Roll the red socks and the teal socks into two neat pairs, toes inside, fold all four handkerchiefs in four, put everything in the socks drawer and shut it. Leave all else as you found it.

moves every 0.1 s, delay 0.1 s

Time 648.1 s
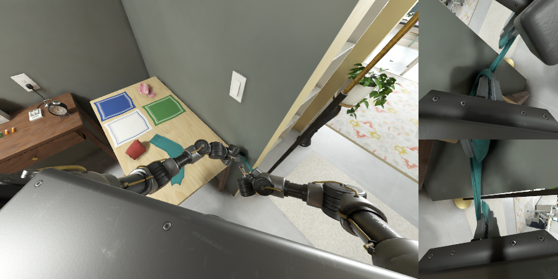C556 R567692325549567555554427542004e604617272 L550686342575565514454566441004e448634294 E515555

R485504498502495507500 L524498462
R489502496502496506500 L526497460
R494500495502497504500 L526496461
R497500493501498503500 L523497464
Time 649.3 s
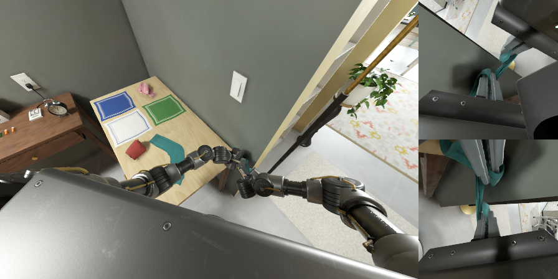C556 R567693324547568556555428542004e605616272 L552686340574565515454566440004e448635292 E515555

R527497474494504491500 L496497500
R526498474493503491500 L493498504
R524500473493502491500 L492498506
R521501474494501492500 L495497504
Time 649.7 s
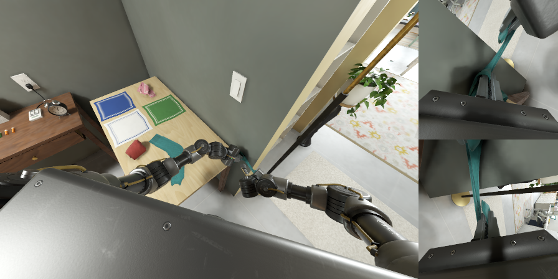C556 R574691321556566550550425543004e607618267 L548686343576564511452566442004e447633297 E515555

R518502475494501494500 L498497501
R516503477 L500498499
hold
R513504479496499496500
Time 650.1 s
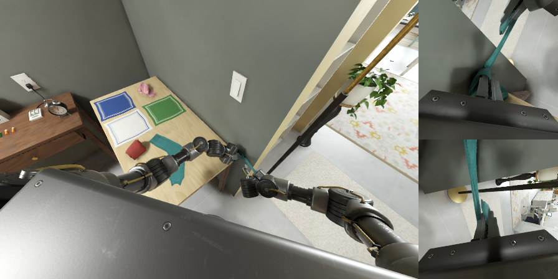C556 R575690320558565549550424543004e608619266 L547686345576564510452566442004e446632298 E515555

hold
hold
R505504486497497500500 L511497485
R498505493500495504500 L519497475
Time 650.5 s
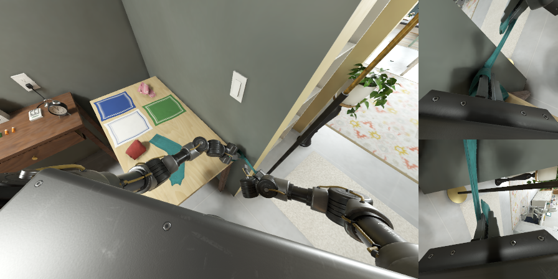C556 R575690320557565550550424542004e608619267 L548686344576564510452566442004e447633297 E515555

R494505496501494506500 L523498469
R491505499502494507500 L523498468
R489504501502494508500 L524498466
R489502502502495507500 L525497463
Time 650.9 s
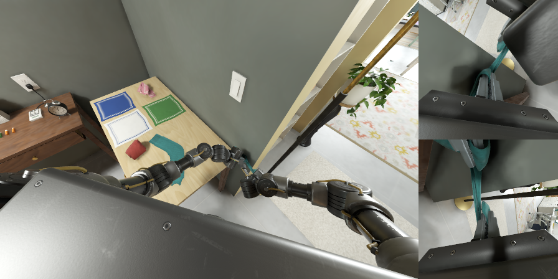C556 R569692324546568557554427542004e608614272 L553686339574565516455566440004e449635292 E515555

R492500499502496506500 L525496461
R496500496502498504500 L525496461
R499499495 L522497464
R500499494500499501500
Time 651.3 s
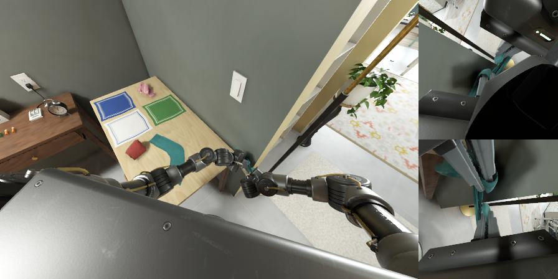C556 R567693326541569560557429542004e607612275 L555686336573566518456566439004e450636289 E515555

hold
hold
L520496468
hold
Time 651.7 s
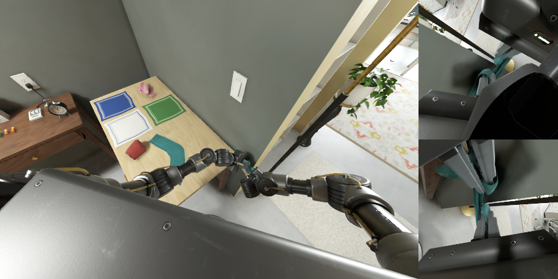C556 R567693326541569560557429542004e607612275 L556686336573566518456566439004e451636289 E515555

R504499491500500500500 L518496470
R511498484498502497500 L511496477
R518497477496503493500 L505496486e502496506
R522498472494504491500 L500497493
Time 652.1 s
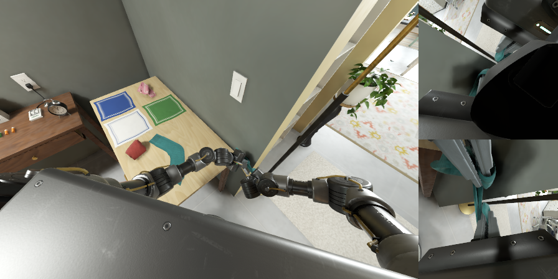C556 R569692324544569558555428542004e608613274 L555686337574565516455566440004e450636290 E515555

R523498471494504491500 L496497499
R522500471494504491500 L493498504
R521501472493503491500 L493497506
R520502471493502492500 L494497505
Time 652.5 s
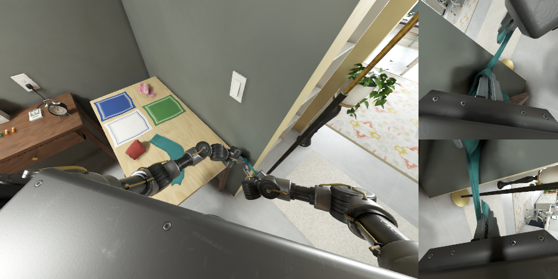C556 R575691319556566551551425542004e609618266 L550686341576564511453566442004e448634295 E515555

R518502473494500493500 L497498502
R515503476 L500498499
hold
R502499496501500500500 B500500500
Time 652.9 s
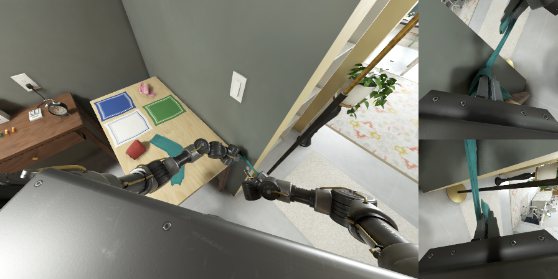C556 R577690317558565549549424543004e610618265 L549686343576564510452566442004e447633296 E515555

hold
hold
R507502486497499499500
hold
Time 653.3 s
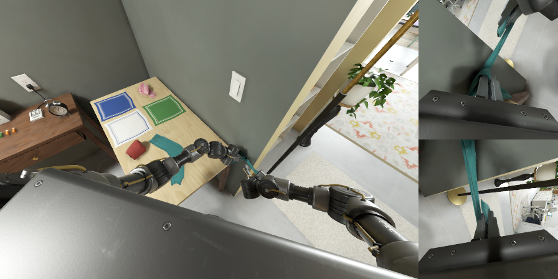C556 R575690321557564551551424540004e608618268 L548686344576564511452566442004e447633297 E515555

hold
hold
R501503492499497501500
R494505497500495504500 L502498497
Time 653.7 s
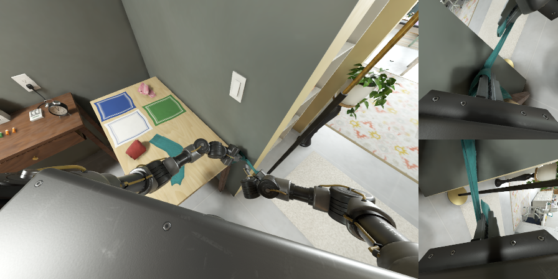C556 R575690321556565552551424540004e608617269 L548686343576564511452566442004e447633297 E515555

R490506501500494505500
R489506503500494506500
R487505505501494506500
R486505505501494506500
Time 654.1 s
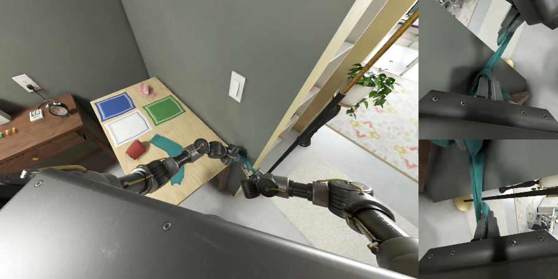C555 R569692325546567557554427542004e607614274 L548686344576564511452566442004e446633298 E515555

R490503503500495504500
R495502500
R498501498 L500500499
hold
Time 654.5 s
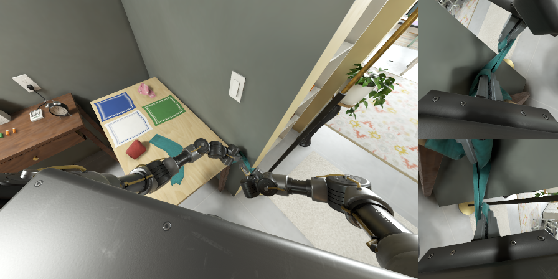C555 R567693327542569560555429544004e606612277 L548686344576564511452566442004e446633298 E515555

hold
R499500496500500501500 L508499489
R500500495501500502500 L516499479
R501499495 L521499473
R502499495 L522499471
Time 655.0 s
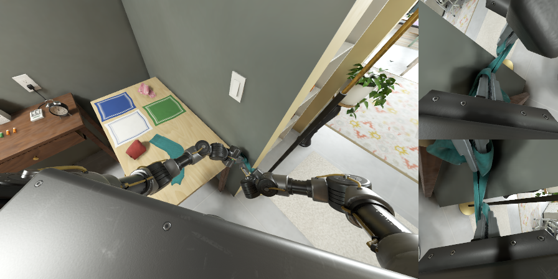C555 R567693326541568560556429543004e607612277 L551686341576565511452566442004e448634296 E515555

R501499494500500501500 L523498468
R501499493501500502500 L524497465
R502499492 L524497463
L524497463
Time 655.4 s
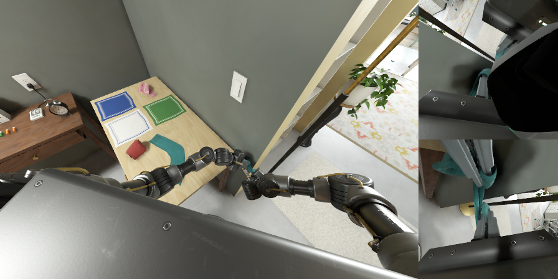C556 R569693324541568560557429542004e609610275 L556686335574565517455566440004e451636288 E515555

R502499492 L522497466499509498500
L520496468
hold
L518496469
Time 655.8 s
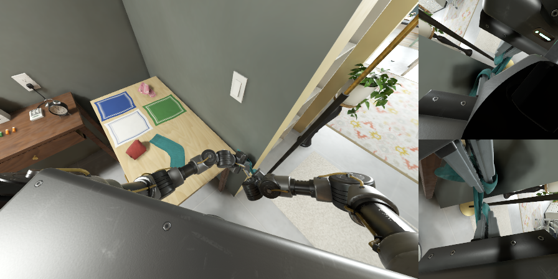C556 R569693324541568561557429542004e609610275 L557686334573566518455566439004e452637287 E515555

R501498493
hold
R503499491500500500500 L516497472
R510498484498502496500 L510497480
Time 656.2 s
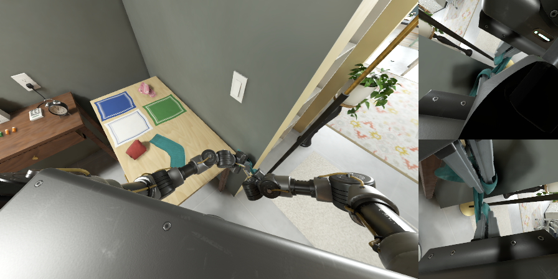C556 R569692324541568561557429542004e609610275 L557686334573566518455566439004e452637288 E515555

R517497477495504493500 L503496488
R521498474494504491500 L498496495
R522499474494504490500 L495497501
R520499474494503491500 L493498506
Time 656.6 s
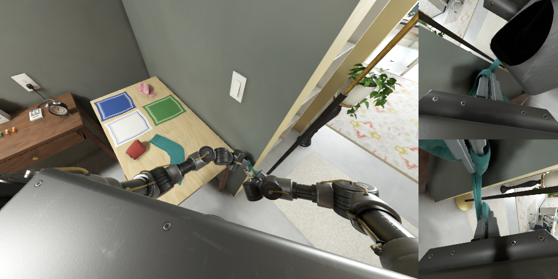C556 R574691320550567555553426542004e610615269 L554686337575565513453566441004e449635293 E515555

R519501473493503491500 L492498508
R518502474494502492500 L493498505
R517502475495501494500 L496498502
hold
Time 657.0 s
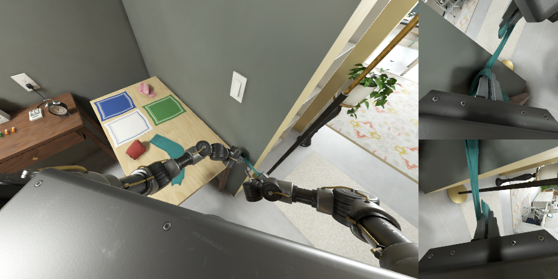C556 R578690317558565550549424542004e611618265 L551686340576564510452566442004e448634296 E515555

L502497498
hold
R512504479
hold
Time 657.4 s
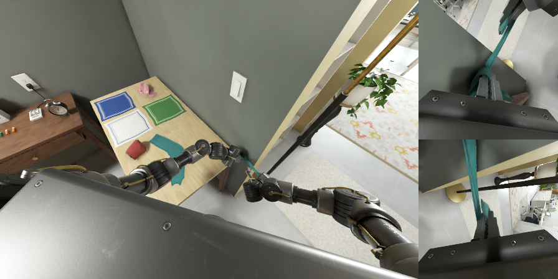C556 R579690316558564550549423542004e611618265 L550686341576564510452566442004e448633296 E515555

hold
R504505487497497501500 L511498486
R497505493500495504500 L519498476
R493505497502494506500 L523498470
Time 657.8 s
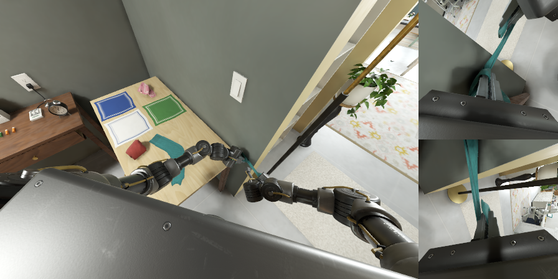C556 R577691318554565552551425542004e611616268 L553686338576564511452566442004e449634294 E515555

R490504500502494508500 L522498469
R488503502502495508500 L522498468
R489502502502495507500 L523498465500504499500
R492501500502496505500 L524497463
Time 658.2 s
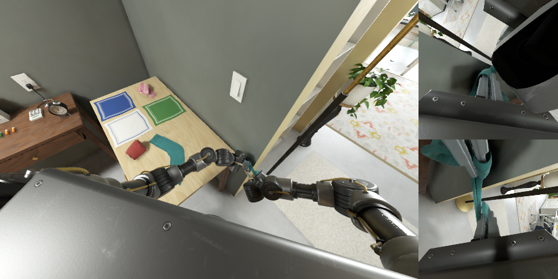C556 R572692321544568559556428541004e611611273 L557686334574565517455566440004e452636288 E515555

R495500497501497504500 L523496462
R498499495 L521496465
L520497467
hold
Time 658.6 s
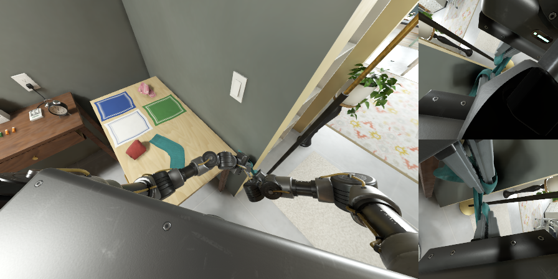C556 R570692323541569560557429542004e610610275 L559686332573566518456566439004e452637287 E515555

R501499493501500501500
hold
hold
hold
